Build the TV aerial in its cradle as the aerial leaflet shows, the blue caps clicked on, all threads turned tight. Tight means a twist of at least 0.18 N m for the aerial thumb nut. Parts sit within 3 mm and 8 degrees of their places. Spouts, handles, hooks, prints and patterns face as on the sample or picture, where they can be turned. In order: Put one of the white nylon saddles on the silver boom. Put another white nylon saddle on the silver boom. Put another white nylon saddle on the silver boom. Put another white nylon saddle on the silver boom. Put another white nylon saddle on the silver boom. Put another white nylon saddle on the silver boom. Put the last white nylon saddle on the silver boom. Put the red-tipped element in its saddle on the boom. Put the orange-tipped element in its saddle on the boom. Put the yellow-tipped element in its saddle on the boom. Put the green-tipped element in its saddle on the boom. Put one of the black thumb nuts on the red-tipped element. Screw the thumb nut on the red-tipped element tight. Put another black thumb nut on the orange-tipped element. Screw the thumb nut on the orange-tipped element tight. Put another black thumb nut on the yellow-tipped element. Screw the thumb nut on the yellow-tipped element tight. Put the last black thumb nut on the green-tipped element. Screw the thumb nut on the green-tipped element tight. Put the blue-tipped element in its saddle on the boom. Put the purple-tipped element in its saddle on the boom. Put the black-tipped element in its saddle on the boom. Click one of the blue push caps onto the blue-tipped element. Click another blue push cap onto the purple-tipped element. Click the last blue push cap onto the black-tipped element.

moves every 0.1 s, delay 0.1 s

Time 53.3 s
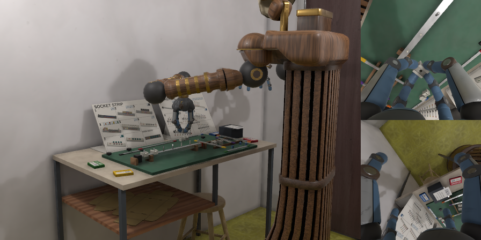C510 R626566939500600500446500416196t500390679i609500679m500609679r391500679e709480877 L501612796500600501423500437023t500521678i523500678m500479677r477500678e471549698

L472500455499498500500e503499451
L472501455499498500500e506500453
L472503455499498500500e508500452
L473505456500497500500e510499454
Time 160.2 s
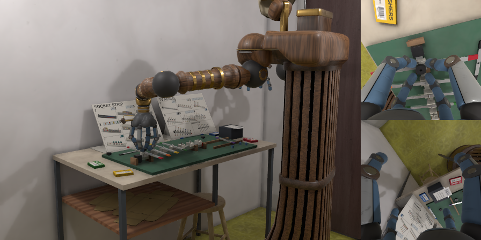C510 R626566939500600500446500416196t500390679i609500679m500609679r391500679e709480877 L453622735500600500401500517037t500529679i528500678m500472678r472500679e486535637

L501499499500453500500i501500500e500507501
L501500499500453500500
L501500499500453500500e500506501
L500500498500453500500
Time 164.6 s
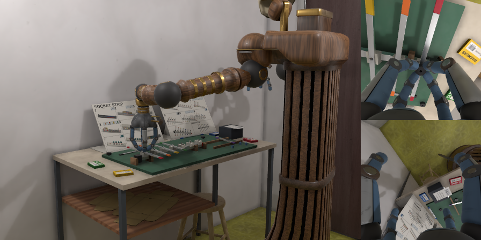C510 R626566939500600500446500416196t500390679i609500679m500609679r391500679e709480877 L453623735500600500508500400020t500520678i520500677m500480677r480501678e488546636

L501498499500547500500e497489502
L500499499500547500500
L501498499500547500500e498491501
L501498499501547500500
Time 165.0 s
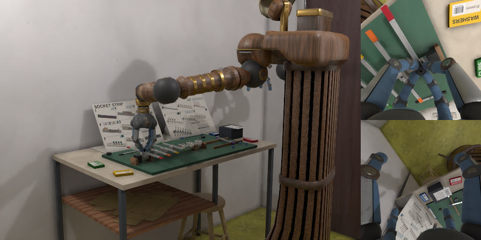C510 R626566939500600500446500416196t500390679i609500679m500609679r391500679e709480877 L453623735500600500447500415020t500520678i520500677m500480677r480501678e487541637

L500499499501547500500e498491502
L500499498500547500500
L500498499500547500500i484502491
L501499499500547500500e498492502
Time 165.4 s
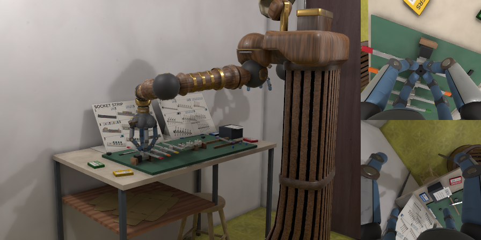C510 R626566939500600500446500416196t500390679i609500679m500609679r391500679e709480877 L453623735500600500404500471020t500520678i520500677m500480677r480501678e487537637

L501499499500547500500
L501498499500547500500
L501498499501547500500t500492496i488501494m500512494r513499493e499494501
L501498499501547500500t500498499i496500498m500504498r504500498
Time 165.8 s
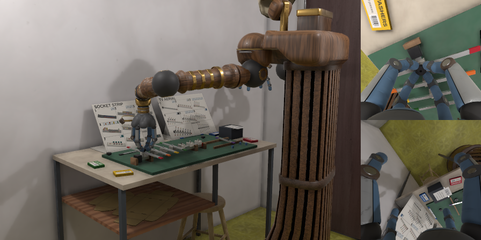C510 R626566939500600500446500416196t500390679i609500679m500609679r391500679e709480877 L453623735500600500409500542020t500520678i520500677m500480677r480501678e486535637

L501498499500546500500t500501500i501500500m500499500r499500500e498491502
L500498499500531500500t500501500i501500500m500499500r499500500
L500498499500512500500t500502500i502500500m500498500r498500500
Lt500502499i502500499m500498499r498500499
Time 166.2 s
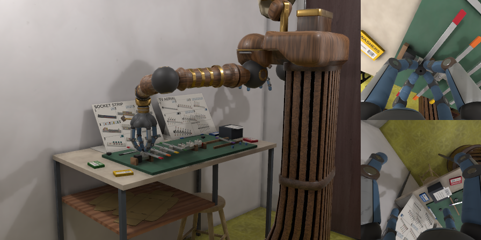C510 R626566939500600500446500416196t500390679i609500679m500609679r391500679e709480877 L453623735500600500452500588025t500522678i522500678m499478678r478501678e486531638

Lt500504500i505500500m500495500r495499500
Lt500505500r495499500
L501499499500485500500t500504501i504500501m501496501
L501499499500466500500r497500501
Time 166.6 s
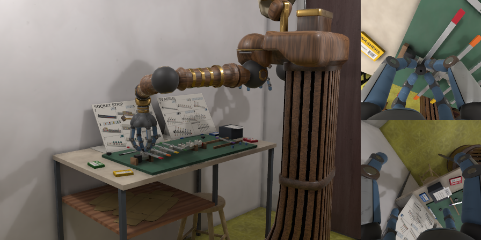C510 R626566939500600500446500416196t500390679i609500679m500609679r391500679e709480877 L453623735500600500449500586034t500527678i527500678m499473678r474500678e486531638

L501499499500455501500t500501501e500507501
L500499499500453501500i501500501m500499501
L500499499500453500500e500505500
L501500499500453500500m500499500
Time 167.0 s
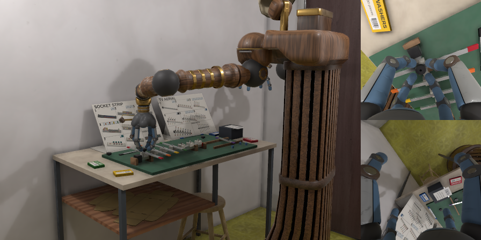C510 R626566939500600500446500416196t500390679i609500679m500609679r391500679e709480877 L453622735500600500407500536037t500528679i528500679m500472679r472500679e486534637

L501499499500453500500e500507501
L501500499500453500500
L500500499500453500500e500505500
L500500499500453500500
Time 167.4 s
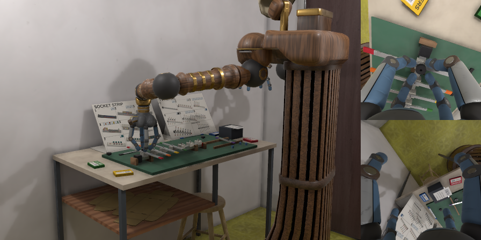C510 R626566939500600500446500416196t500390679i609500679m500609679r391500679e709480877 L454623735500600500406500465038t500528679i529500679m500471679r472500679e487537637

L500499499500453500500
L501499499500453500500e501510500
L501499499500454500500
L501500499500454500500e500508502
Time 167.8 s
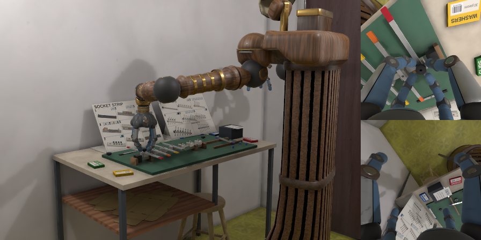C510 R626566939500600500446500416196t500390679i609500679m500609679r391500679e709480877 L453622735500600500453500412038t500528679i529500679m500471679r472500679e487541636

L500500499500453500500
L500500499500453500500e501509500
L501500499500453500500
L501499499500453500500e501510501
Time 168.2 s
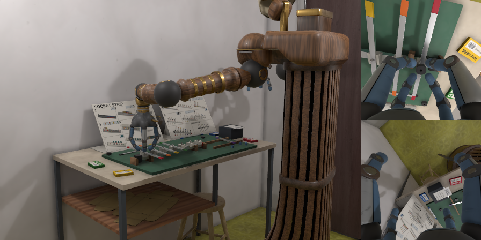C510 R626566939500600500446500416196t500390679i609500679m500609679r391500679e709480877 L453623735500600500514500401038t500528679i529500679m500471679r472500679e488544636

L500499499500453500500
L500500499500453500500e501511502
L501500499500453500500
L501499499500453500500e501511503
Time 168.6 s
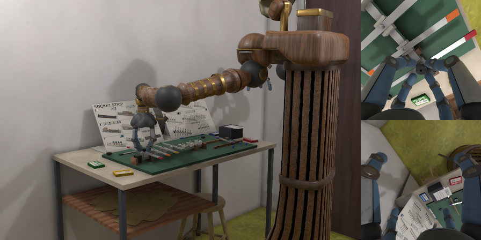C510 R626566939500600500446500416196t500390679i609500679m500609679r391500679e709480877 L453622735500600500582500442038t500528679i529500679m500471679r472500679e489549636

L501500499500454500500
L500500499500454500500e502512502
L500500499500453500500
L500499499500453501500e502513503
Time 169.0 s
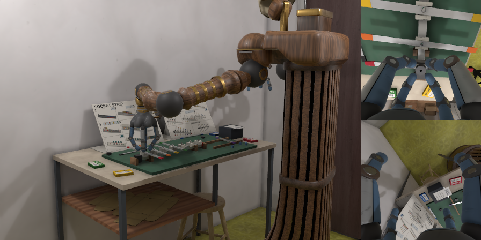C510 R626566939500600500446500416196t500390679i609500679m500609679r391500679e709480877 L453622735500600500599500510038t500528679i529500679m500471679r472500679e490555637

L501500499500453501500
L501500499500453500500e503514502
L501500499501453500500
L500500499500453500500t500498500i498500500m500501500r502500500e503515504
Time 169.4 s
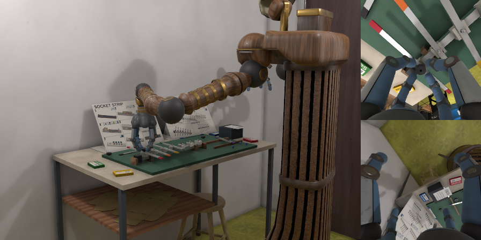C510 R626566939500600500446500416196t500390679i609500679m500609679r391500679e709480877 L453622735500600500568500574038t500528679i529500679m500471679r472500679e491561638

L500501500500453500500t500492500i492500500m500507500r507500500
L500501499500452500500t500488500i487500500m500511500r512500500e503516506
L501501499500477500500t500489500m500512500r512500500
L501500499500518500500t500497500m500505500r506500500
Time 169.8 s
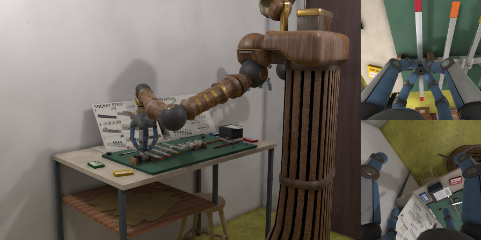C510 R626566939500600500446500416196t500390679i609500679m500609679r391500679e709480877 L453623735500600500506500600023t500520680i521500680m500478679r478500680e493568639

L501501499500542500500t500494496i492500495m500507496r508500495e495485498
L501501499500548500500t500489493i484501490m501515491r515499490
L500501499500549500500t500484491i477501486m501521487r522499486e495483497
L500500498500548500500m501521487
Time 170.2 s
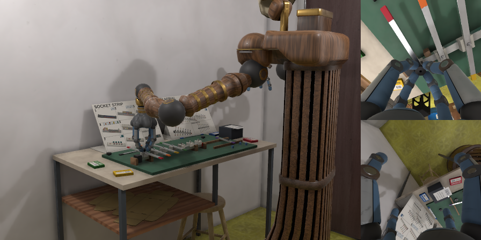C510 R626566939500600500446500416196t500390679i609500679m500609679r391500679e709480877 L453623735500600500561500580021t500519679i520499680m499479679r480500679e492564638

L500499498500547500500i479502487e496484498
L501499498500547500500
L500499499501547500500e496485499
L500499499501547500500
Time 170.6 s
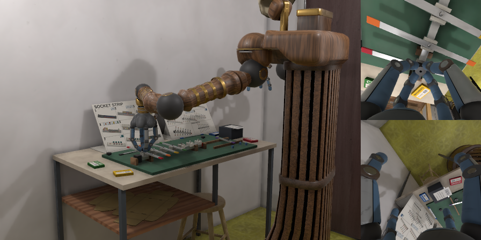C510 R626566939500600500446500416196t500390679i609500679m500609679r391500679e709480877 L453623735500600500596500528020t500519679i519499679m499479679r480501679e490557637

L500499499500547500500
L500499499500547500500e496486501
L501499499500547500500
L501499499500547500500
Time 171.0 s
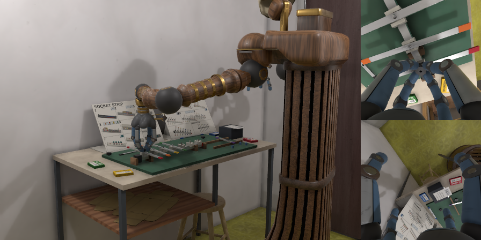C510 R626566939500600500446500416196t500390679i609500679m500609679r391500679e709480877 L453623735500600500590500457020t500519679i519499679m499479679r480501679e489551637

L501499499500547500500e497488500
L501499499501547500500
L501499500501547500500i479503488m503520488r521498487e497489502
L501499499500547500500
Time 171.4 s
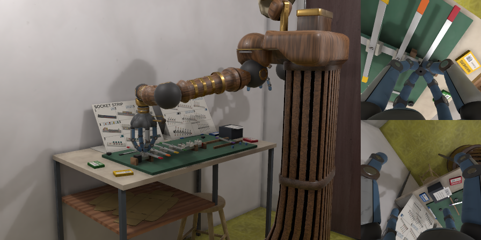C510 R626566939500600500446500416196t500390679i609500679m500609679r391500679e709480877 L453623735500600500540500408020t500519679i519499679m499479679r480501679e488546636

L501499499500547500500
L501499499500547500500e497489502
L501499499500547500500
L501499499500547500500
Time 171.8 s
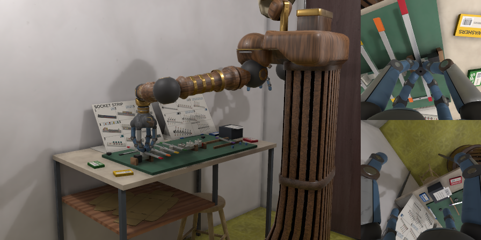C510 R626566939500600500446500416196t500390679i609500679m500609679r391500679e709480877 L453623735500600500460500408020t500519679i520500679m500479679r480500679e487541636

L501499499501547500500e498494503
L501499499501547500500
L501499499500547500500e498492502
L501499499500547500500
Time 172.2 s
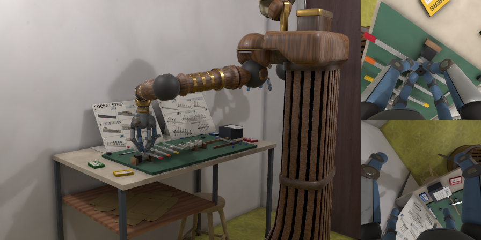C510 R626566939500600500446500416196t500390679i609500679m500609679r391500679e709480877 L453623735500600500410500457020t500519679i520500679m500479678r480500679e487538637

L501499499500547500500e498492502
L501499499501547500500
L501499499501547500500e499493501
L501499499500547500500t500487493i482502490m501517491r517499491
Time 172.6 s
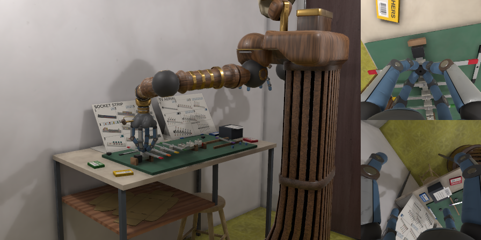C510 R626566939500600500446500416196t500390679i609500679m500609679r391500679e709480877 L453623735500600500404500528020t500519679i520500679m500479678r480500679e486535637

L501499499500547500500t500495497i492501496m500507496r507500496
L501499499500547500500t500501500i501500500m500499500r499500500e498494503
L501499499500537500500t500501500i501500500
L500499499500517500500t500501500i501500500m501498500r499499500
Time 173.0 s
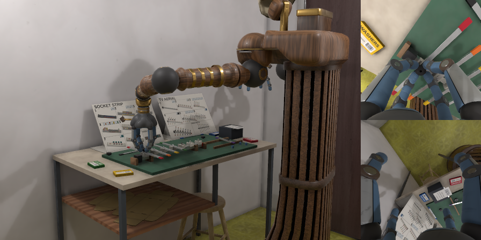C510 R626566939500600500446500416196t500390679i609500679m500609679r391500679e709480877 L453623735500600500439500579022t500520679i521500680m500478679r479501679e486532637

L500499498t500502499i502500499r498499499
L500499498500500500500t500505499i504500499m500496499r496499499
Lt500509500i507501500m500493500r492500500
Lt500506500i506501500m500495500r494500500
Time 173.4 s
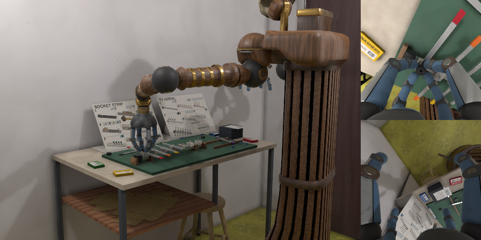C510 R626566939500600500446500416196t500390679i609500679m500609679r391500679e709480877 L453623735500600500452500588030t500525679i524499679m500475678r476500678e486531638

L501499499500492500500r497500501
L501499499500474500500
L501499500501459500500e500503500
L500499500501454500500
